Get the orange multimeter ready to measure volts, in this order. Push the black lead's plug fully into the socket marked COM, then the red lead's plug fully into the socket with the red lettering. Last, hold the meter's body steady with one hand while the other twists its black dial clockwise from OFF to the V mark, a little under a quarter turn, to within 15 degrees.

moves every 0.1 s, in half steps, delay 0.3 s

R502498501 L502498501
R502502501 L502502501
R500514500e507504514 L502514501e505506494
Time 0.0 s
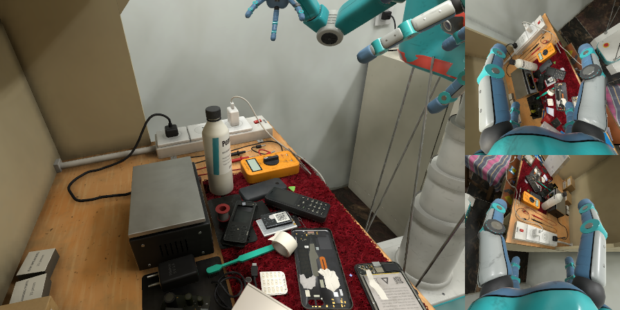C532 R529529474479551417402490519126t500427623i572500623m500572623r428500623e589552539 L552524341464566566590507543126t500573623i573500623m500427623r427500623e624532283

R501530498e509514521 L500530500e508518488
R503542500e509526521 L501542498e506530490
R502550501e510532516 L500550500e508538491
R502548501e508534512 L502548501e507540492
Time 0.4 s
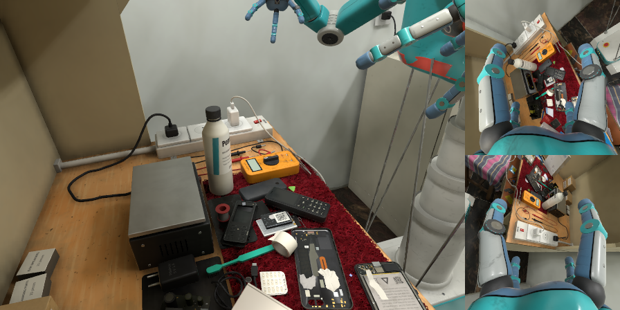C532 R529533474479551417402490519126t500427623i572500623m500572623r428500623e590553542 L552528341464566566590507543126t500573623i573500623m500427623r427500623e625534282

R502544501500500500500e505534510 L503542500e502538494
R500538500e502532510 L503538500e500536494
R501540498e503534508 L500540500e500538494
R503540500e503534508 L500538500e500536494
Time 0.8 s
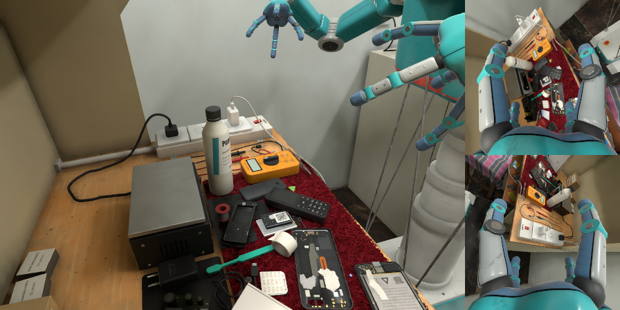C532 R529544474479551417402490519126t500427623i572500623m500572623r428500623e592560545 L552539341464566566590507543126t500573623i573500623m500427623r427500623e626543280

R502538501e503532508 L502538501e500536494
R502534501e502530510 L503534500e500534494
R502524501e498524511 L503524500e498528493
Re498510509
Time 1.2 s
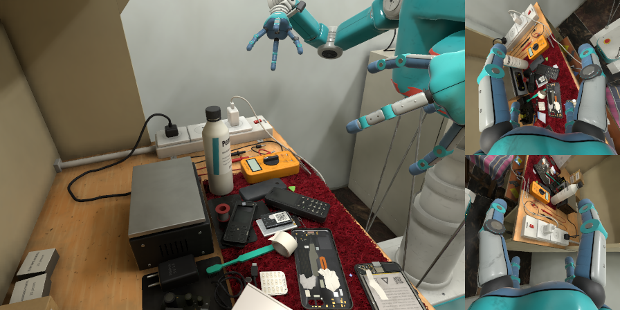C532 R529553474479551417402490519126t500427623i572500623m500572623r428500623e593568547 L552548341464566566590507543126t500573623i573500623m500427623r427500623e626551279

hold
hold
hold
hold
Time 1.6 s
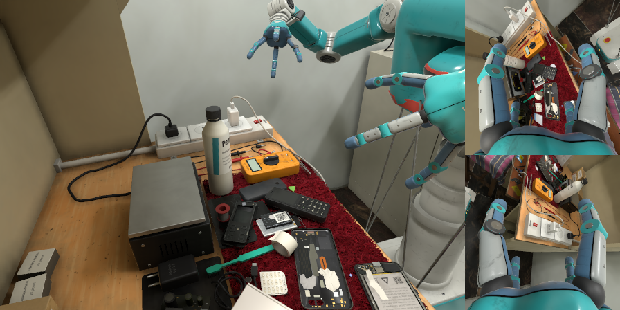C532 R529556474479551417402490519126t500427623i572500623m500572623r428500623e592570548 L552551341464566566590507543126t500573623i573500623m500427623r427500623e626554278

hold
Ri503500499r497500499
Ri510500495r490500495
Ri512500494r488500494
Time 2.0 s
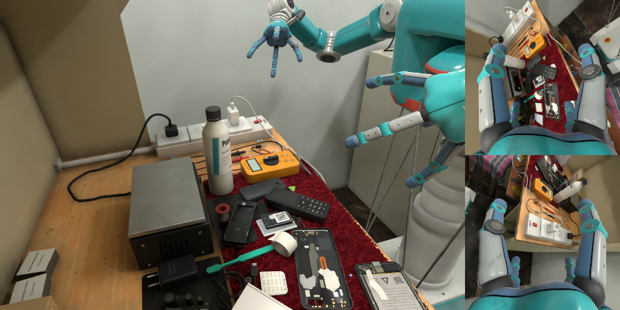C532 R529556474479551417402490519126t500427623i572500623m500572623r428500623e592570548 L552551341464566566590507543126t500573623i573500623m500427623r427500623e626554278

Ri518500489r482500489
Ri516500489r486500490
Ri510500493r490500493
Ri505500495
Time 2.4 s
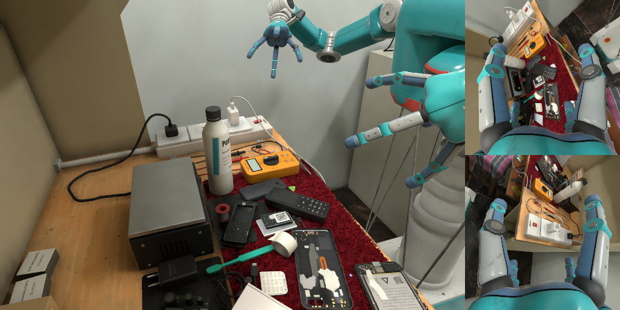C532 R529556474479551417402490519126t500427623i585500617m500572623r415500617e592570548 L552551341464566566590507543126t500573623i573500623m500427623r427500623e626554278

Rr497500497
R501498498t500503500i502500498m500498500r496500497
R501498490504506498500t500511500m500489500
R497498479509514492500t500512500m500488500
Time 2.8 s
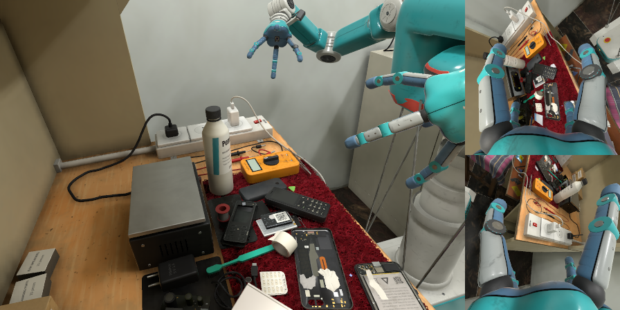C532 R529556474479551417402490519126t500427623i595500610m500572623r407500612e592570548 L552551341464566566590507543126t500573623i573500623m500427623r427500623e626554278

R493498468515522489500t500510500m500489500
R493498459519526487500t500507499m500490499
R494500455520526486500t500506500m500489500
R492500454520528486500t500505500m500489500
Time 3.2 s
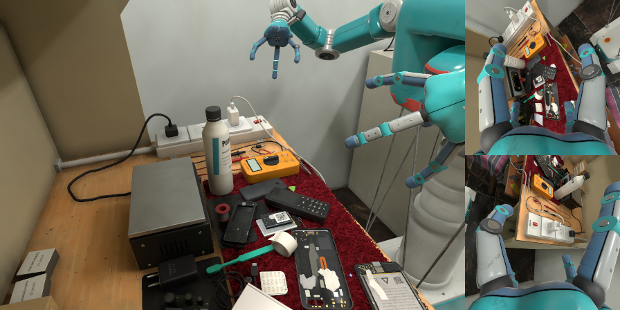C532 R528557470474557422404493528107t500440623i596500608m500560624r406500610e590566549 L552551341464566566590507543126t500573623i573500623m500427623r427500623e626554278

R491500455520528486500t500506500m500488500
R491498458520528486500t500507500m500489497
R491498458520528486500t500508500m500488493
R493498457520528486500t500508500m500488489
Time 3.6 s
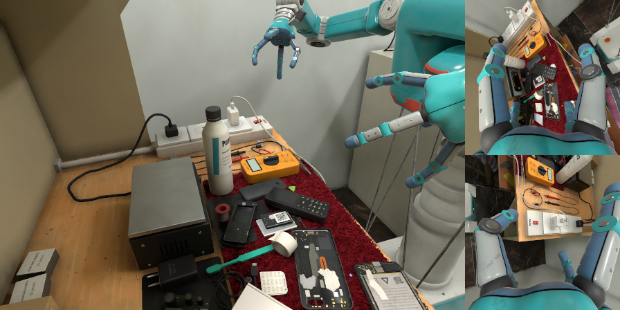C532 R526558460466571439411497546087t500447623i596500608m500548623r405500610e578553547 L552551341464566566590507543126t500573623i573500623m500427623r427500623e626554278

R491500455520528486500t500508498m500488491
R491500455519530487500t500508495m500489494
R491500455519530487500t500509492m500489497
R489500454520528486500t500511490m500489499
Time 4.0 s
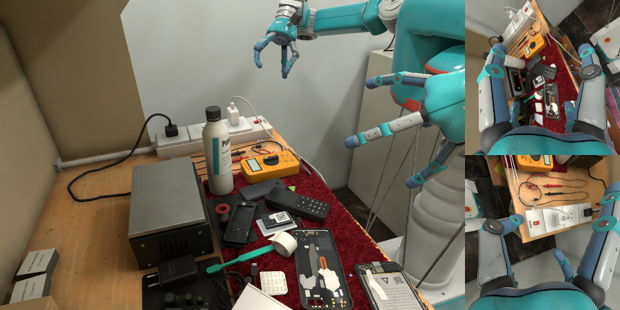C532 R523558451463583459423498564061t500457623i596500608m500532613r405500610e562546536 L552551341464566565590507543126t500573623i573500623m500427623r427500623e626554278

R491504452520528486500t500511493m500489500e447470417
R491510452520528486500t500509496m500495500e457456424
R488514453520528486500t500506499m500495500e465450425
R488520450520528486500t500505500e470450424
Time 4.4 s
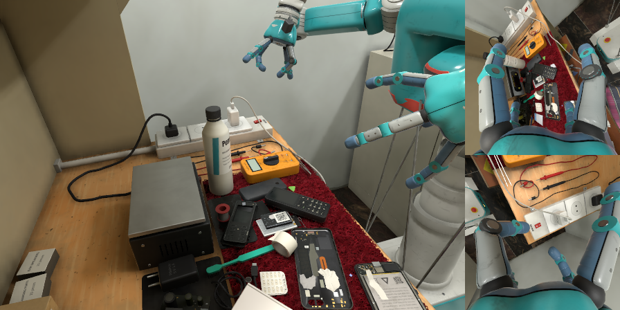C532 R521559442466592480439495579036t500470613i596500608m500519611r405500610e549541518 L552551341464566566590507543126t500573623i573500623m500427623r427500623e626554278

R486530449517528486500t500504500e475458418
R483536449516526487500t500507500e481474415
R484540452518524489500e487492417
R485542453518522489500t500505500e493492420
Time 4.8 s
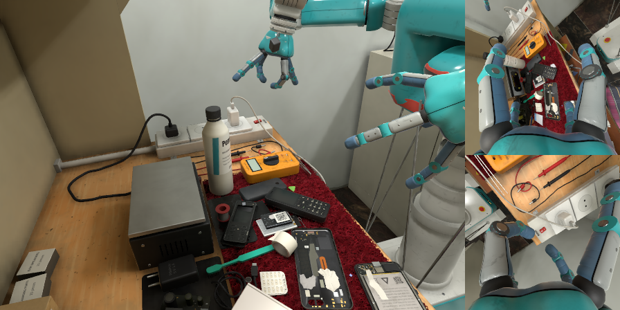C532 R518565431474597500456488589024t500477612i596500608m500515611r405500610e542530501 L552551341464566566590507543126t500573623i573500623m500427623r427500623e626555278

R487544460513518490500t500501499m500498499e496498431
R488542468508516494500t500503498i498500502m500494497r500500499
R492540482505510497500t500502500i500500501m500501500r498500498
R495536493504504498500m500502501
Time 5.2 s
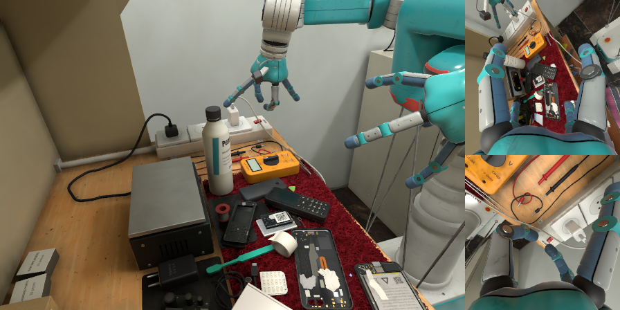C532 R514574422484597516470480593018t500483611i596500608m500514611r405500610e540529483 L552551341464566566590507543126t500573623i573500623m500427623r427500623e626554278

R497532500r498500498
R496528502i501500499r498500498
R497524503
R499518504r498500498
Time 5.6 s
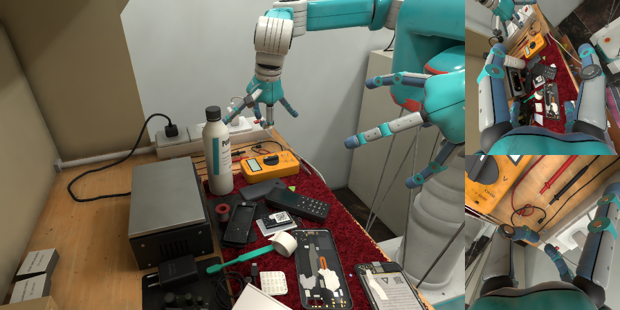C532 R513583419487597520474477594016t500485611i595500610m500514611r406500611e540533478 L552551341464566566590507543126t500573623i573500623m500427623r427500623e626554278

R500508503
hold
Rr498500498
Rr496500496
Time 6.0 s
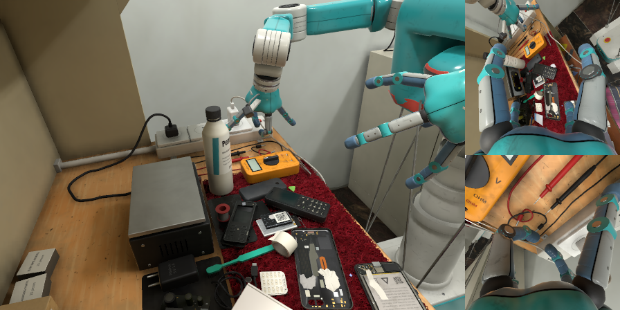C532 R512587420487597520474477594016t500485611i595500609m500515611r408500612e540535478 L552551341464566566590507543126t500573623i573500623m500427623r427500623e626554278

hold
hold
hold
R503494500
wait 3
R502504504500504500500
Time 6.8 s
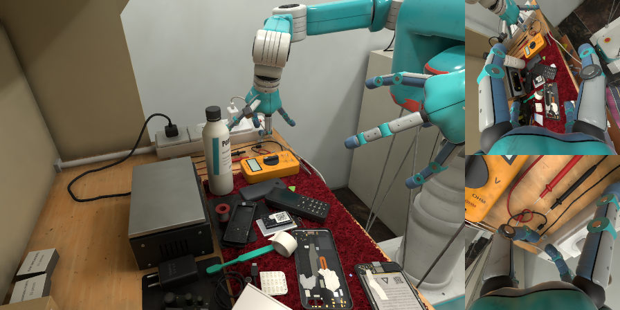C532 R512587420487597520474477594016t500485611i595500609m500515611r408500612e540535478 L552551341464566566590507543126t500573623i573500623m500427623r427500623e626554278

R499512507500508497500
R498518509501510496500
R499522507503510497500
R501522508503510497500
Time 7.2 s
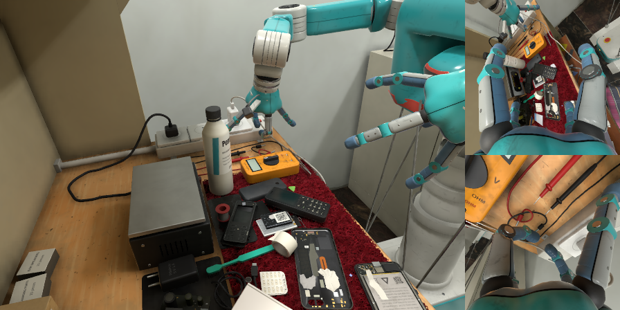C532 R512589420488597520477477595016t500485611i595500609m500515611r408500612e540536478 L552551341464566566590507543126t500573623i573500623m500427623r427500623e626554278

R499522510503510497500
R499522507503510497500
R500520506501508498500
R500514503
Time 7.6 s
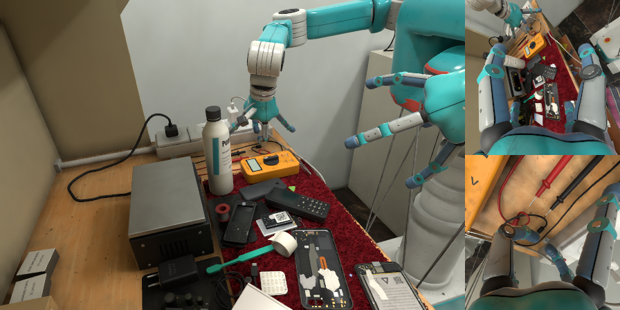C532 R511594422493597523483476596016t500485611i595500609m500515611r408500612e541539478 L552551341464566566590507543126t500573623i573500623m500427623r427500623e626554278

R500512503
R502512501
R502510501
R502508501
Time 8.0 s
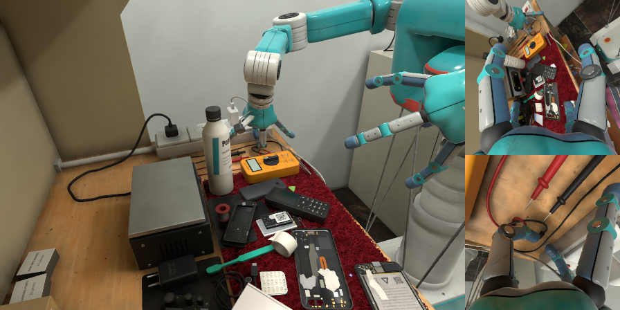C532 R511598423494597524487476596016t500485611i595500609m500515611r408500612e541542477 L552551341464566566590507543126t500573623i573500623m500427623r427500623e626554278

R502506501
hold
hold
hold
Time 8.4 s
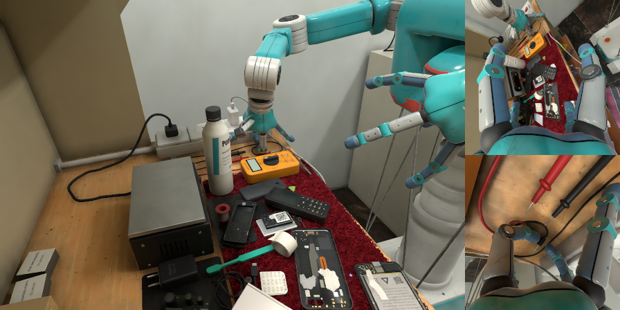C532 R511600423494597524486476596015t500485611i595500609m500514611r408500612e541543477 L552551341464566566590507543126t500573623i573500623m500427623r427500623e626554278

hold
R502500501491506498500
R503500500484510497500e499502523
R503500497487508500500m500502500
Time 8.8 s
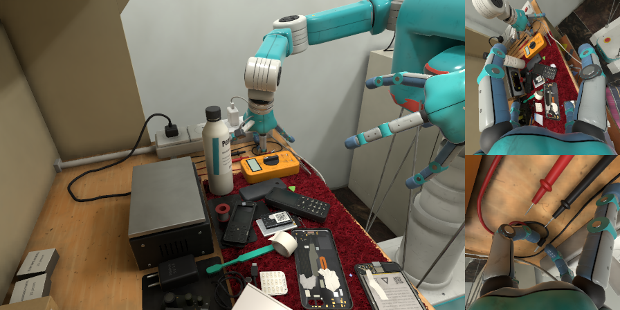C532 R511601423494597524487476596015t500485611i595500609m500514611r408500612e541543477 L552551341464566566590507543126t500573623i573500623m500427623r427500623e626554278

R504500493493504499500
R505500491m500503501
R503498490m500501501
R505496488
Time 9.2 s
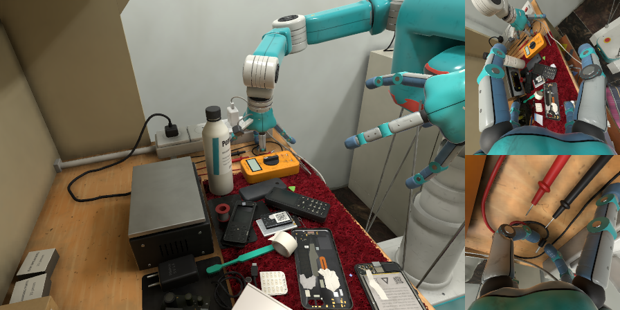C532 R512601422497599516491483598016t500485611i595500609m500514611r408500612e541543480 L552551341464566566590507543126t500573623i573500623m500427623r427500623e626554278

R505496488497500500500m500499500
R504498495489500501500
R502502501482498500500
R500502503483498498500
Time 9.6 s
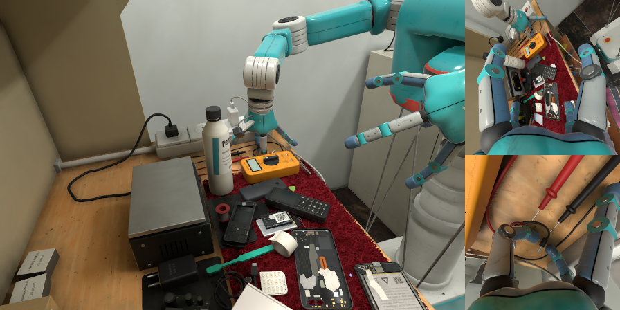C532 R512601419497599515492485598017t500485611i595500609m500515612r408500612e541544478 L552551341464566566590507543126t500573623i573500623m500427623r427500623e626554278

R502500501487500497500
R502500501493500499500
hold
hold
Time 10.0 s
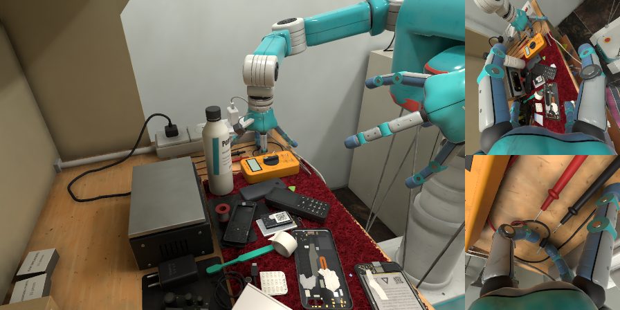C532 R512602419498600504491496600016t500485611i595500609m500515611r408500612e542546484 L552551341464566566590507543126t500573623i573500623m500427623r427500623e626554278

hold
R499498502
R496498502500498497500
R494498500500496497500
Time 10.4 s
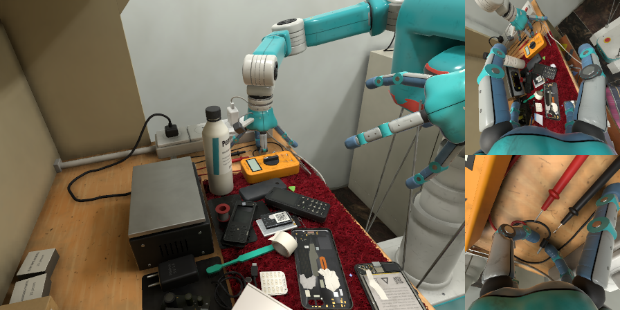C532 R512602419498600503491497600016t500485611i595500609m500514611r408500612e542546485 L552551341464566566590507543126t500573623i573500623m500427623r427500623e626554278

R496498502498496499500m500501500
R499498502498498499500
Rm500502500
hold
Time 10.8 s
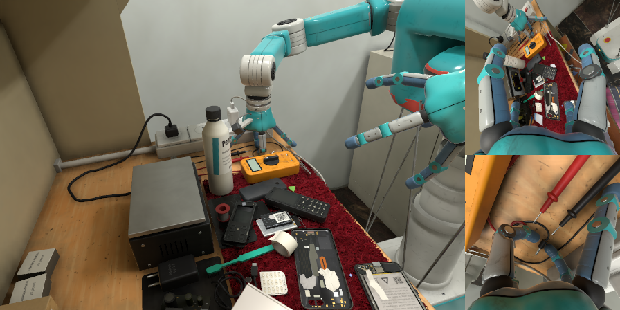C532 R511602419499600503489497599015t500485611i595500609m500514611r408500612e542546484 L552551341464566566590507543126t500573623i573500623m500427623r427500623e626554278

hold
Rt500505500i501500499m500496501
hold
Rt500505499m500495500
Rt500505500m500495500
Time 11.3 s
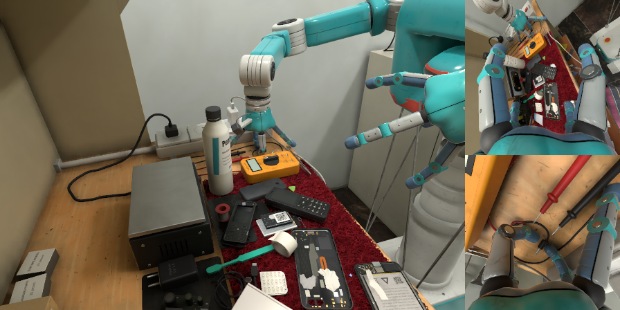C532 R511602419499600503489497599015t500485611i595500609m500514610r408500612e542546484 L552551341464566566590507543126t500573623i573500623m500427623r427500623e626554278

Rt500503500m500499500
Rt500503497i501500499m500494496r497500497
Rt500507495i498500502m500488492r499500499
Rt500509493i495500504m500485489r502500502
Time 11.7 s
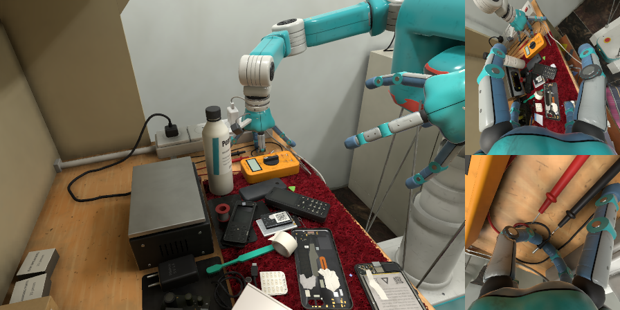C532 R511602419499600502488497599005t500491612i595500610m500510612r408500612e542546484 L552551341464566566590507543126t500573623i573500623m500427623r427500623e626554278

Ri494500505r504500503
Ri494500505r504500503
Ri495500504r505500503
Ri495500504r505500503
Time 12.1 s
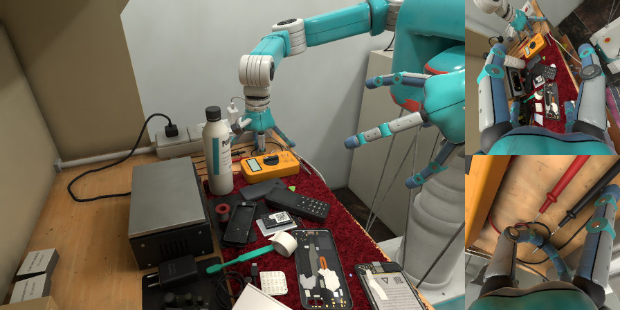C532 R511602419499600502488498599003t500492611i592500612m500508611r409500614e542546484 L552551341464566566590507543126t500573623i573500623m500427623r427500623e626554278

Ri495500504r505500504
hold
hold
hold
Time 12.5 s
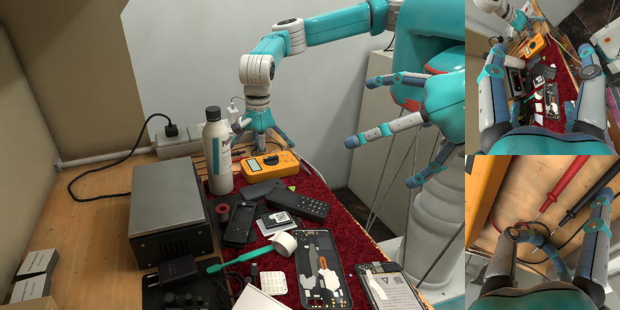C532 R511602419499600502488498599003t500492611i589500614m500508611r411500615e542546484 L552551341464566566590507543126t500573623i573500623m500427623r427500623e626554278

hold
hold
R502496501t500510492m500485488r503500502 L497498503t500495500i495500500m500505500r505500500
R502490501t500513489m500481483 L495498506498498499500
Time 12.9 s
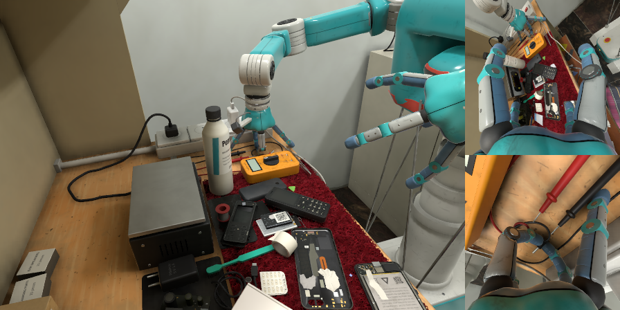C532 R511602419499600502488498599003t500492611i588500616m500508611r412500615e542546484 L552551341464566566590507543126t500573623i573500623m500427623r427500623e626554278

R500484500m500480483r503500502 L493496508497496497500t500495500i495500500m500505500r505500500
R500476500r503500502 L491498513495496496500t500496500i496500500m500504500r504500500
R503464503499498504500r503500502 L478506526489490491500t500498501i496500501m500504501r504500501
R506454502497496510500 L466516539485484487500t500490502i484500503m500516503r516500503
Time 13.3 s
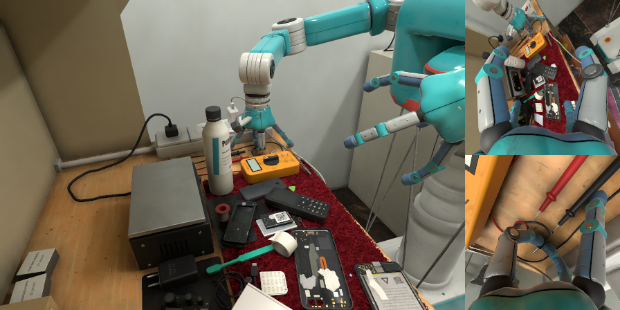C532 R511600419499600502488498599002t500493611i585500618m500508611r414500617e541545484 L551552342464567564590506544122t500568623i567500623m500433623r433500623e624554278

R507442504496494517500 L460522547482480482500t500499501i497500501m500503501r503500501
R510436506493494523500e498464533 L457528550480478480500t500491501i485500501m500515501r515500501
R512436508492492528500 L456530552479478482500t500504498i506500498m500494498r494500498
R515442510492490530500 L456530552479478482500i508500498m500492498r492500498
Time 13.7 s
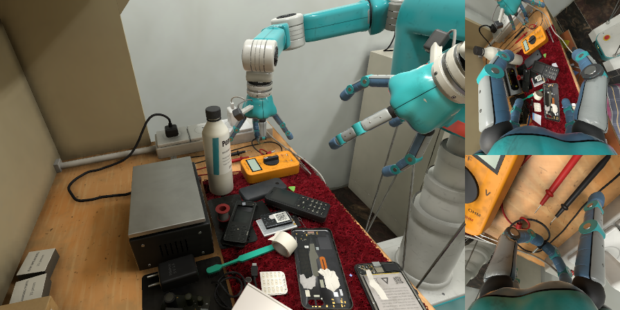C532 R512591420492600500486499599002t500493611i584500618m500508611r417500619e541541488 L544555349465577553585502553105t500561625i558500625m500442625r442500625e613550283

R515448510490490533500 L456530552480478480500
R514456512490492533500 L456528552480478480500
R514462515491492532500 L457528553479478482500
R515464513490492533500 L457530553479478482500
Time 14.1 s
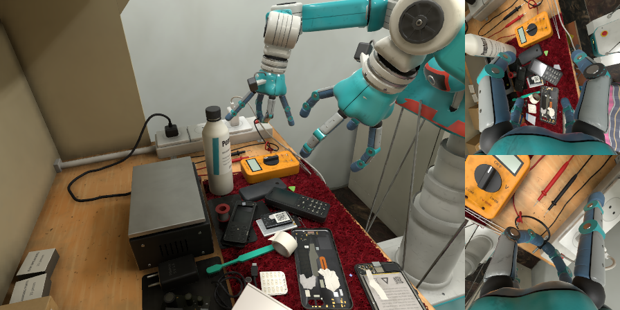C532 R514579421469595492479501598002t500493611i584500618m500508611r417500619e542534497 L534563360470589535575499566113t500564623i563500624m500437624r437500624e597545295

R515466513490492533500 L457530553480480480500
R514468515490490533500 L458530551482482482500
R515468513490490533500e511510536 L465528549485484487500
R515468513491492532500e511524530 L471528546488486490500
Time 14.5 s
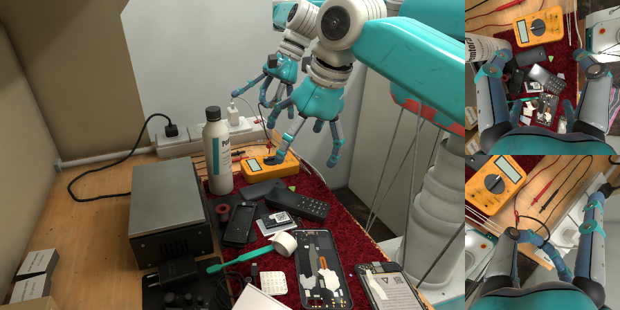C532 R516571424447583483473502596002t500493611i584500618m500508611r417500619e544532505 L525570371481597516564500577116t500565623i565500623m500435623r435500623e583540313

R514466512491492532500e512528526 L475526544491490492500
R512468513490492533500e514524530 L476524543492492493500
R512472510491494529500e512528523 L478526541494492495500
R509478508495494522500e510530516 L480524541494494495500
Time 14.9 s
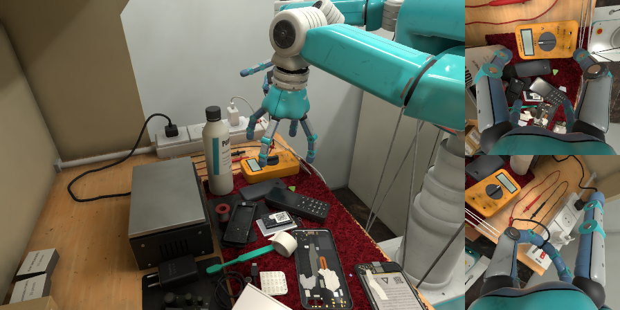C532 R518564427430566474466502594002t500493611i584500618m500508611r417500619e546536512 L518577381489599505556502583116t500565623i565500623m500435623r435500623e577538331

R505488504e506520508 L485518532494496498500
L490514523494496498500
L495506512
hold
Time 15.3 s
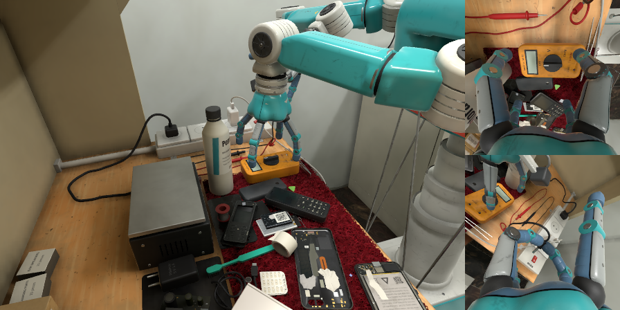C532 R520560429422553468462500592002t500493611i584500618m500508611r417500619e548541516 L513583389493600499552504586116t500565623i565500623m500435623r435500623e575537346

R503496500499500502500
R503496500
L502496501
hold
